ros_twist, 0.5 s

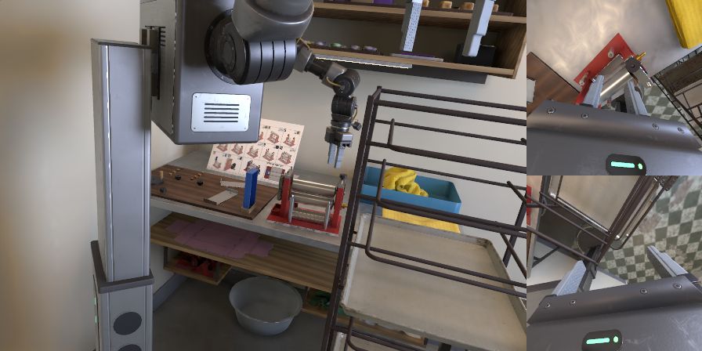R 300 -416 1450, 0 0 -100, 0 -100 0, 110. L 638 194 1050, 0 1 -100, -13 -99 -1, 38. Base. Camera -226 -862 1423, 46 83 -32, 89 -45 10

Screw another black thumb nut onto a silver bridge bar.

right_twist: {linear: {x: 0.000, y: 0.000, z: 0.000}, angular: {x: 0.00, y: 0.00, z: 0.00}}
right_gripper: {position: 0.110}
left_twist: {linear: {x: -0.149, y: 0.181, z: -0.025}, angular: {x: -0.01, y: -0.01, z: 1.21}}
left_gripper: {position: 0.038}
cmd_vel: {linear: {x: 0.000, y: 0.000}, angular: {z: 0.000}}
